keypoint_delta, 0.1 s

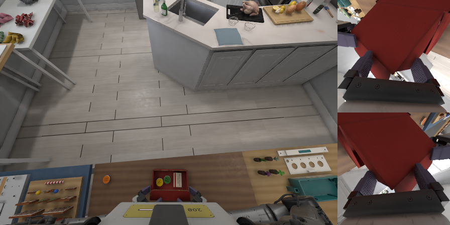R 92 747 -205, -70 59 40, -71 -59 -38, 94. L -84 747 -202, 71 59 38, -70 59 40, 94. Base. Head 0 69. Camera 955, 0 93 36, 100 0 0

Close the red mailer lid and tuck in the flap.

R488495534512523461509525492 L515495534479527462491525493 B500500500
